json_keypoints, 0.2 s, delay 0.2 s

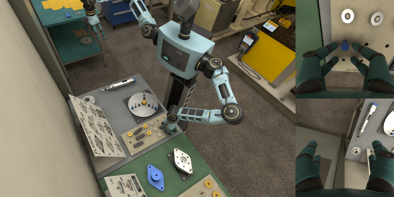R 329 -493 396, 0 0 -100, 0 100 0, 112, tips 19 -66 131, 19 66 131, -19 66 131, -19 -66 131. L 337 209 19, 0 0 -100, -21 -98 0, 28, tips 18 22 131, 19 -22 131, -19 -22 131, -19 22 131. Base. Camera 845 428 1079, -45 -38 -81, -69 72 5
{"right": {"points": [328.8, -493.2, 516.4, 328.6, -558.9, 396.3, 328.5, -427.2, 396.5], "thumb": [18.6, -65.8, 131.2], "index": [18.6, 65.7, 131.2], "middle": [-18.6, 65.7, 131.2], "ring": [-18.6, -65.7, 131.2]}, "left": {"points": [337.7, 209.4, 138.7, 332.4, 185.5, 18.8, 342.5, 232.7, 18.6], "thumb": [18.1, 22.5, 131.4], "index": [18.6, -22.0, 130.8], "middle": [-18.6, -21.9, 130.7], "ring": [-18.6, 21.5, 131.1]}, "base": [0.0, 0.0, 0.000]}

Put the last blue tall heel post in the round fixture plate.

{"right": {"points": [328.9, -492.9, 516.5, 328.7, -558.7, 396.4, 328.7, -427.0, 396.5]}, "left": {"points": [337.9, 208.8, 138.3, 334.0, 191.6, 18.3, 341.2, 225.4, 18.2], "thumb": [18.1, 18.5, 130.4], "index": [18.6, -18.0, 129.8], "middle": [-18.6, -17.9, 129.7], "ring": [-18.6, 16.5, 130.1]}}
